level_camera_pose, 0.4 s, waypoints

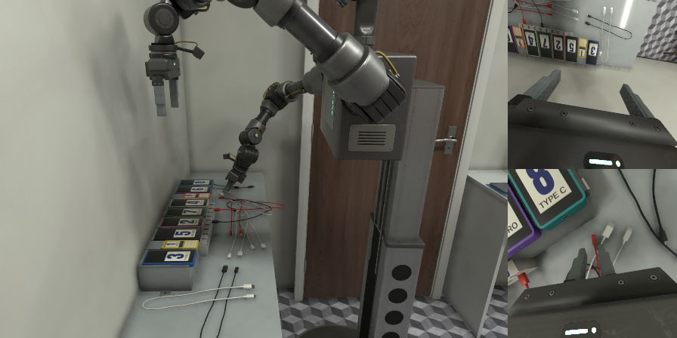R -127 649 1504, -48 87 15, 32 1 95, 22. L -221 163 919, 0 100 0, -6 0 -100, 110. Base. Camera 1502, 0 34 94, 100 0 0
R468662626452587515532501595022 L445541480500600500494500400110 B500500500

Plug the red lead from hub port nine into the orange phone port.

R462670629454587519538500593014
